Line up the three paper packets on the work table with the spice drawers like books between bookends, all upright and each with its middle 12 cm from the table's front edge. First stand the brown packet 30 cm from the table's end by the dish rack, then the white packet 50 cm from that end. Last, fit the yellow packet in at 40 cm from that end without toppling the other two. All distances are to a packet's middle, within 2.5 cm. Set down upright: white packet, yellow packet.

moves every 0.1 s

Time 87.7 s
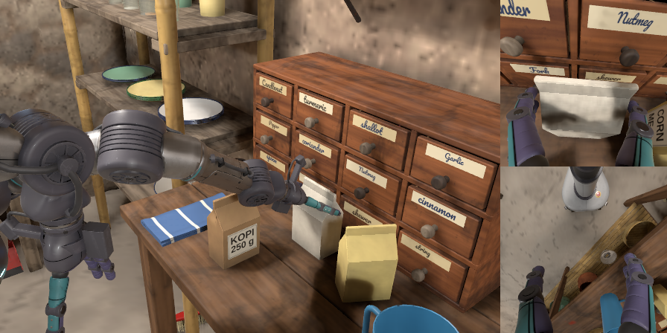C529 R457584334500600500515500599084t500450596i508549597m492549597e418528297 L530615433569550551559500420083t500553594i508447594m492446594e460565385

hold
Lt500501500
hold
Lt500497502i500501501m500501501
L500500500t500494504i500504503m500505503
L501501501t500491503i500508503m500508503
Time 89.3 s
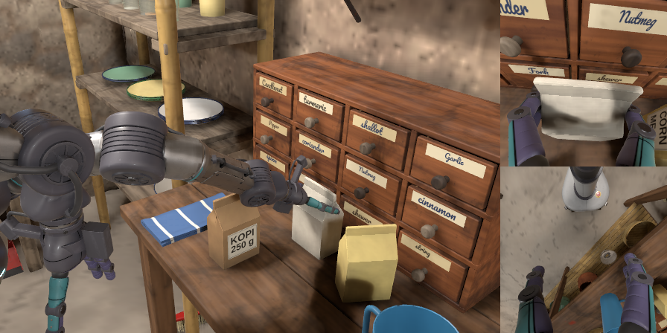C529 R457584334500600500515500599084t500450596i508549597m492549597e418528297 L530615434570550551559500420076t500546596i508459596m492458596e460566385

L500496499i500505501
L499492499
L495487497
L492485495t500495501i500505501m500505501
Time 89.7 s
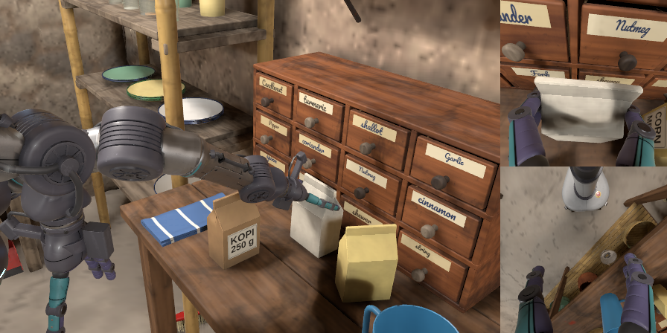C529 R457584334500600500515500599084t500450596i508549597m492549597e418528297 L530612433569550551559500420076t500546596i508459596m492458596e460563385

L490486493
L490488493
L493492495t500495501m500505501
hold
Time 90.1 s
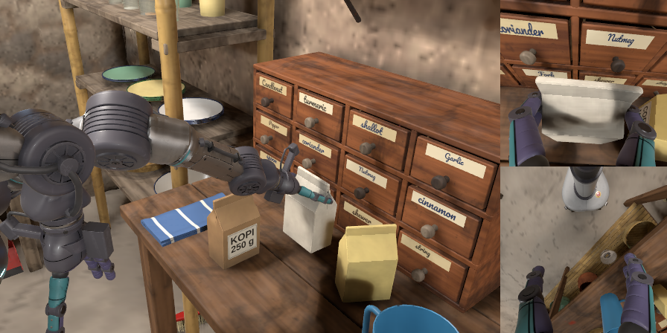C529 R457584334500600500515500599084t500450596i508549597m492549597e418528297 L526608431570550551559500419075t500545596i508460597m492459596e457557382

hold
Lm500505501
hold
L498500495500504500500
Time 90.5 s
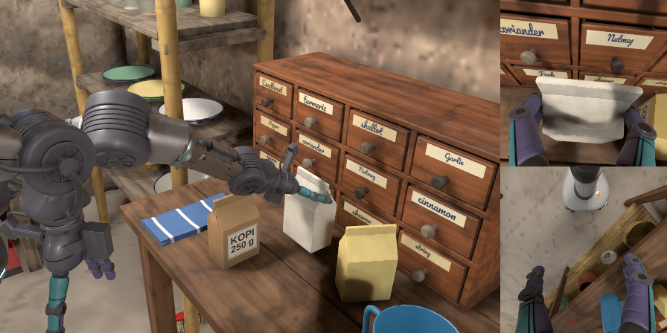C529 R457584334500600500515500599084t500450596i508549597m492549597e418528297 L526608431570550551559500420074t500545596i508460597m492459596e457557382

L496500489500509499500
L495500484500514499500
L494500480500517500500
L494500479500518500500m500505501
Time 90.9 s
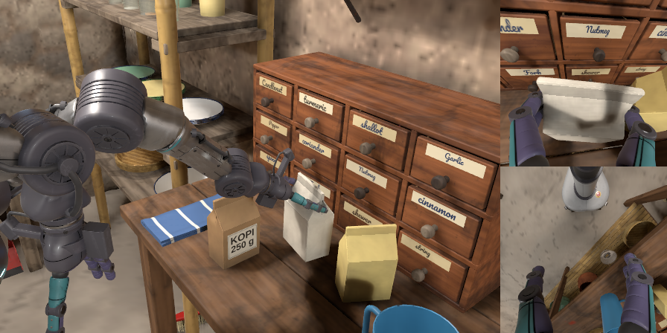C529 R457584334500600500515500599084t500450596i508549597m492549597e418528297 L524608424578550537543500410074t500545596i508460597m492459597e455551385

L495500480500518499500e495487512
L495499481500518499500
L495499482500518500500
L496499483500518500500
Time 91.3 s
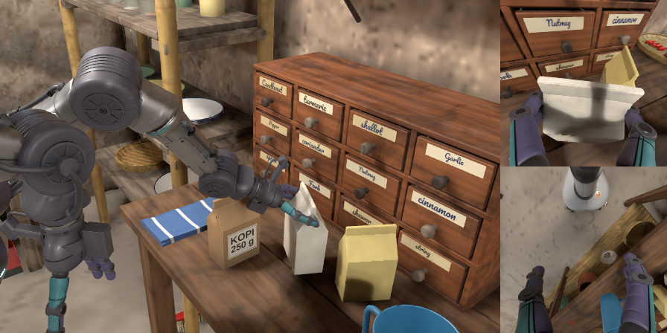C529 R457584334500600500515500599084t500450596i508549597m492549597e418528297 L523608415586549514516500401074t500545596i508460597m492459597e453546392

L496499483500519500500
L496498483500519500500
L496498483500518499500
L497498482500518499500
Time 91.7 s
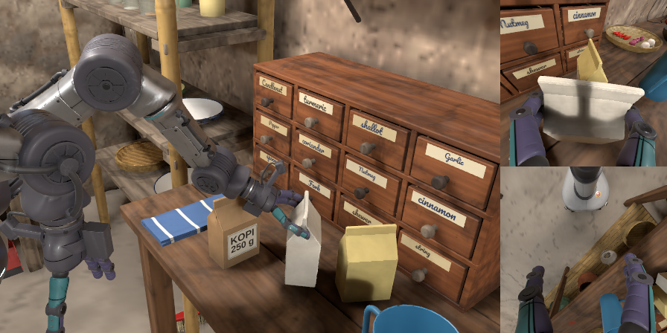C529 R457584334500600500515500599084t500450596i508549597m492549597e418528297 L521608407587549490488500401074t500545596i508460597m492459597e451543400

L498499482499518500500e499501515
L498500482499518500500e500503514
L498501481500518500500
L499501481500518500500
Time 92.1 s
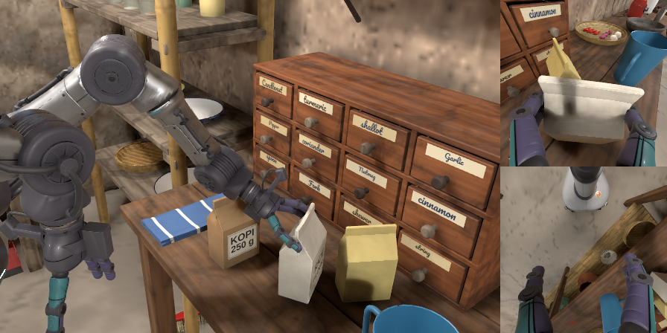C529 R457584334500600500515500599084t500450596i508549597m492549597e418528297 L521608398581548466461499408074t500545596i508460597m492459597e451544407

L499502481500518500500
L499504481500519500500
L499505481500519500500
L500506483500518499500
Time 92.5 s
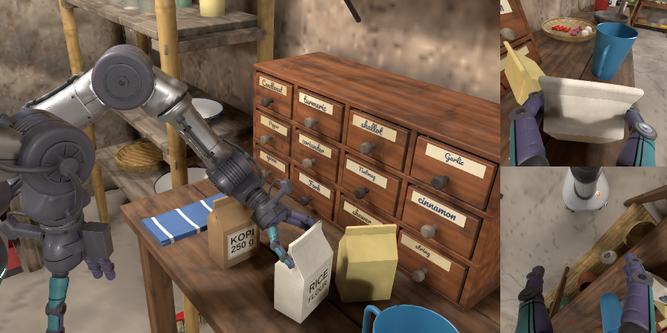C529 R457584334500600500515500599084t500450596i508549597m492549597e418528297 L520610389568548445437499422074t500545596i508460597m492459597e453549410

L500507486499517499500
L500507491499515500500
L499506495500512501500
L499505498500508500500
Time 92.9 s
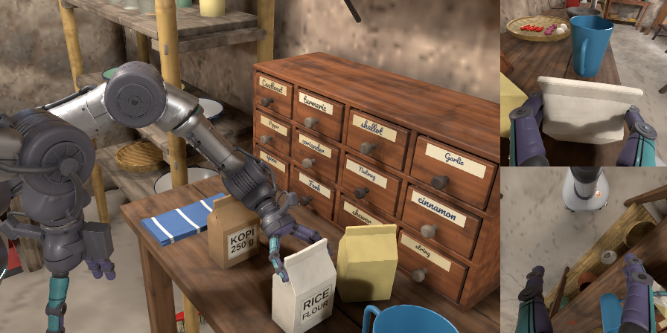C529 R457584334500600500515500599084t500450596i508549597m492549597e418528297 L520613385554548431421499438074t500545596i508460597m492459597e457555409

L500506499
L500504500500501500500
hold
hold
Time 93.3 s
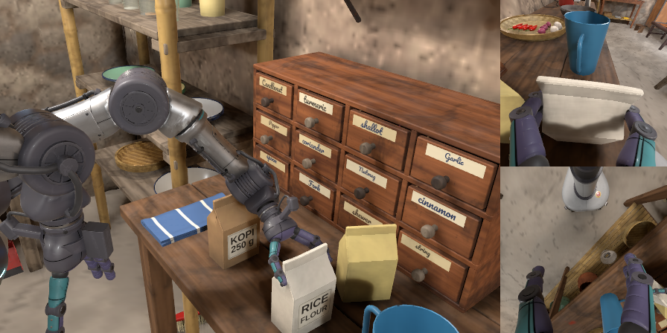C529 R457584334500600500515500599084t500450596i508549597m492549597e418528297 L520615385551548429419499441074t500545596i508460597m492459597e458557409

L500501500
Lt500498501i500501500m500502500
L500500500t500505499i500492499m500493499
Lt500511496i500484496m500486496
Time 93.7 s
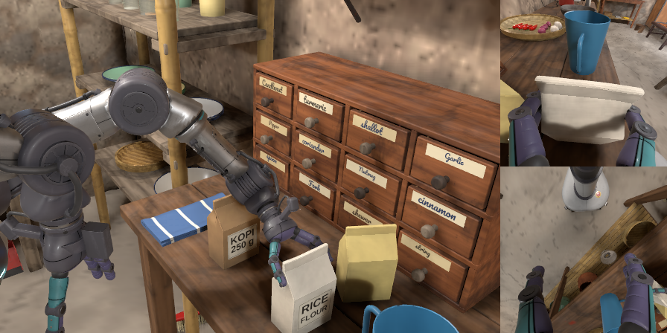C529 R457584334500600500515500599084t500450596i508549597m492549597e418528297 L520615385551548429419499441081t500548595i508456596m492456596e458557409

Lt500512496i500484496m500485496
Lt500510495i500488495m500489496
Lt500505498i500495498
Lt500501499
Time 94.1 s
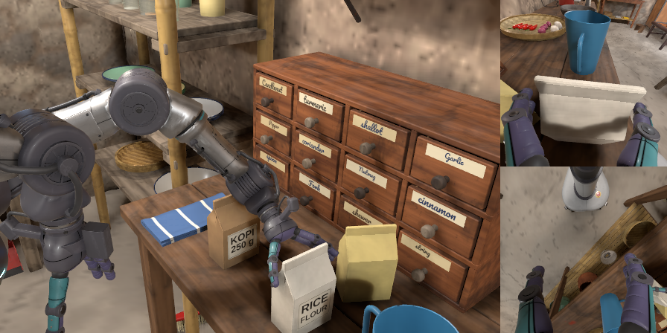C529 R457584334500600500515500599084t500450596i508549597m492549597e418528297 L520615385551548429419499441083t500559591i508443592m492443592e458557409

hold
hold
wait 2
L495492508t500497502i500503502m500502502
L490485515500499500500t500495503i500506503m500505503
